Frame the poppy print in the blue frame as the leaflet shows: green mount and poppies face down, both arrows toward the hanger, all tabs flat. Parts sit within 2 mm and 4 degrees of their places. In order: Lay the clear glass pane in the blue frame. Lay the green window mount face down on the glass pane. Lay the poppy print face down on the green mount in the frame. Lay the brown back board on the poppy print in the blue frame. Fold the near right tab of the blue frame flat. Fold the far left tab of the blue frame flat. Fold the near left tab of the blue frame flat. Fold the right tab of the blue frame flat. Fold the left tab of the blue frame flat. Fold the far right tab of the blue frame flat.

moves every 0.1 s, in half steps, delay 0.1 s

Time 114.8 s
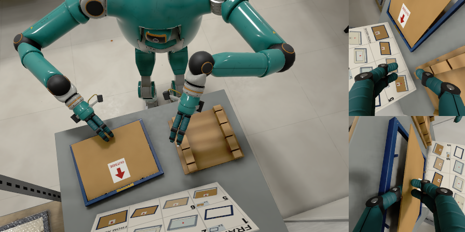C565 R444705321563553443535415460010t500490646i512517646m488517647e359688410 L508679312475574437528567568035t500527646i512474646m488474646e590657373

Ri500512501m500512501
Ri500512500m500512500
Ri500512500m500512500
Ri500512499m500512499
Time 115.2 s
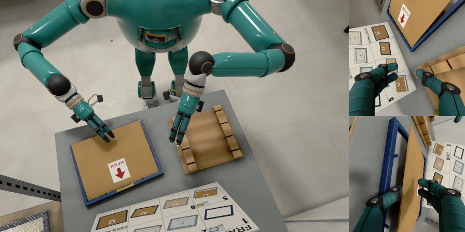C565 R444705321563553443535415460025t500490647i512532647m488532648e359688410 L508679312475574437528567568035t500527646i512474646m488474646e590657373

Ri500510499m500510499
hold
hold
R500500500505500503500
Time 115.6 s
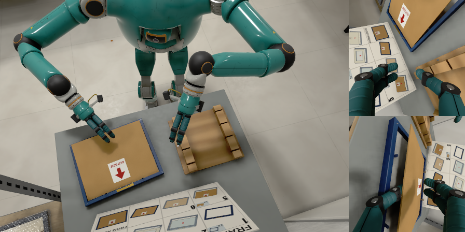C565 R444705321563553443535415460036t500490647i512543646m488543647e359688410 L508679312475574437528567568035t500527646i512474646m488474646e590657373

R502502500508500509500
R502502500513500516500
R502502500520500521500
R500502500523500526500t500500499
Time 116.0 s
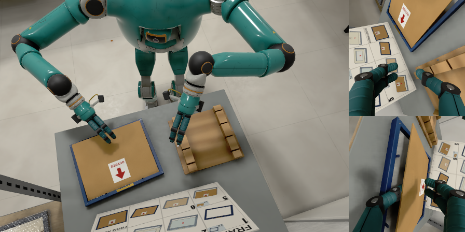C565 R444706321558562447542422454036t500490647i512543646m488543647e360685406 L508679312475574437528567568035t500527646i512474646m488474646e590657373

R500502500526500528500
R499500504526502528500
R496498513523502526500
R491496526518500519500
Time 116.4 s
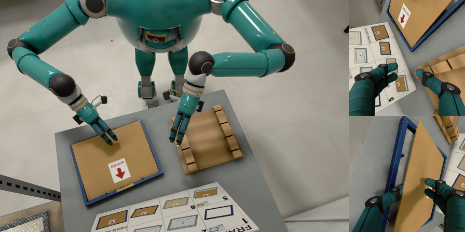C565 R444706322543581460555441441037t500490646i512543646m488543647e364679395 L508679312475574437528567568035t500527646i512474646m488474646e590656373

R485490538512500512500
R482476544503500504500
R484466542497498496500
R488466531495498495500m500501500
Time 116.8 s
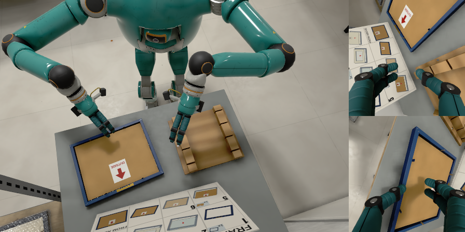C565 R440703330537586464559448438036t500490646i512543646m488543647e362673394 L508679312475574437528567568035t500527646i512474646m488474646e590657373

R493474518495500495500
R499486506i500501501
R500494502
R500498500
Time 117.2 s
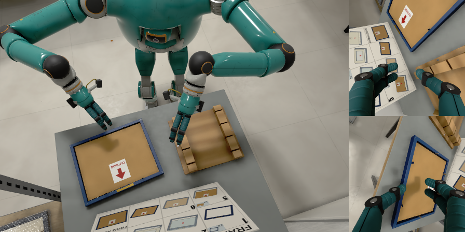C565 R439698333540583462557445439037t500490646i512544646m488544647e359669400 L508679312475574437528567568035t500527646i512474646m488474646e590657373

hold
R500500498t500488500i500481500m500482500 L498500500
R494496489500502500500t500483500 L491508494502500500500
R485494476498504500500 L481516485504500499500
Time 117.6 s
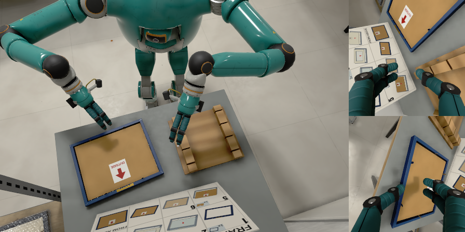C565 R439698333540583462557445439035t500484646i512536647m488536647e359669400 L508679312475574437528567569035t500527646i512474646m488474646e590657373

R472494459496508501500 L462530473507500497500
R463496444496510501500 L446542464511500496500
R463504444496510501500 L441552460511500496500
R468512451496510501500 L443558460511500496500
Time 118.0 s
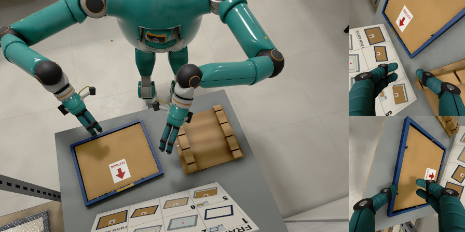C565 R433697323537583458554444437036t500473646i512526647m488526647e359669398 L499687306477579443529562573035t500527646i512474646m488474646e581658368

R480510469 L450560465509498496500
R489504486498504500500 L460554471506500497500
R497502494498502500500 L472542481504500497500
L484528489
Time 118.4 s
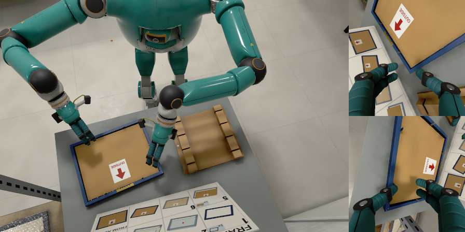C565 R429699317535582455551443436036t500473646i512526647m488526647e360670397 L489699299480583448531556577035t500527646i512474646m488474646e568662364

L493512493
L498502498500500500500
hold
hold
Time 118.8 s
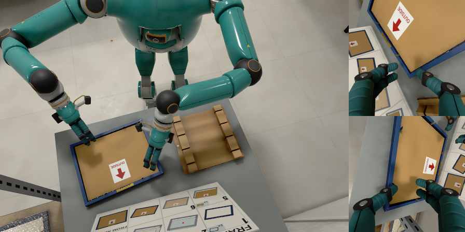C565 R429699317535582455551443436036t500473646i512526647m488526647e360670397 L488701298480583448531555577035t500527646i512474646m488474646e565664363

L500508502
R500502500 L501516504
R500508498 L501520504
R499516496 L501520504
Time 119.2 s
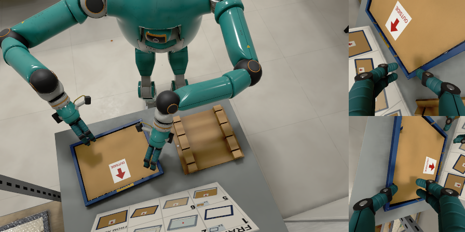C565 R429699317535582455551443436036t500473646i512526647m488526647e360670398 L488703298480583448531555577035t500527646i512474646m488474646e565664363

R503518493 L500516502
R504518489 Lt500501500
R505514485 L500506500
R505512485 Lt500503500
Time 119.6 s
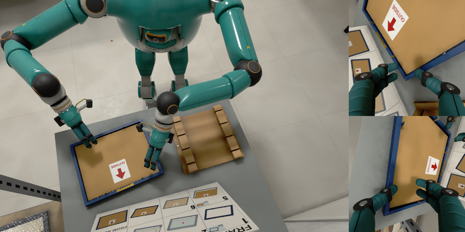C565 R430703316535582455551443436036t500473646i512526647m488526647e361672397 L488705299480583448531555577033t500525645i512474646m488474646e565666364

R506514487 L500504500t500504501
R504516489 L500498498t500505501
R502514491 L497480494
R503512495t500499500 L493464487t500505501
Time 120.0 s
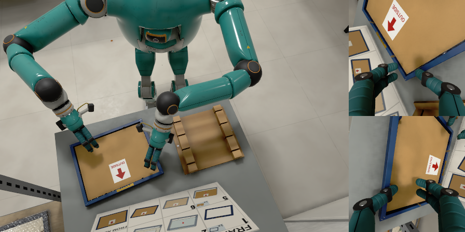C565 R430705313535582455551443436035t500474645i512526647m488526647e362674395 L488705299480583448531555577035t500527645i512474646m488474646e565666364

R502508498 L481460465502496500500t500501500
L468468441504492499500t500499500
Rt500496501 L461486426504490499500t500498500
Rt500495501 L463502426502490500500
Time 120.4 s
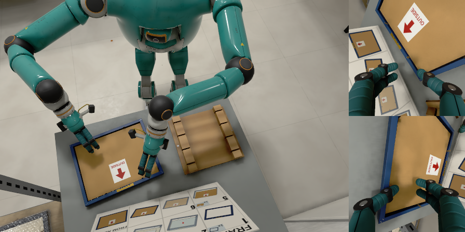C565 R431706313535582455551443436033t500476645i512526647m488526647e363675395 L483697290482584449528554580037t500529645i512474646m488474646e557660362

L470512441502494500500
Rt500494502 L480512459500496498500
L490508480
Rt500493502 L497502493498498500500
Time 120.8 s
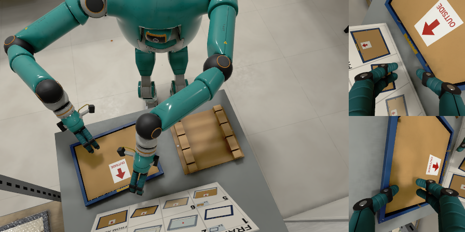C565 R431706313535582455551443436034t500475645i512526647m488526647e363675394 L478700279485585450525552582036t500527645i512474646m488474646e539657362

hold
L500500498500500500500
Rt500493502
Rt500492502
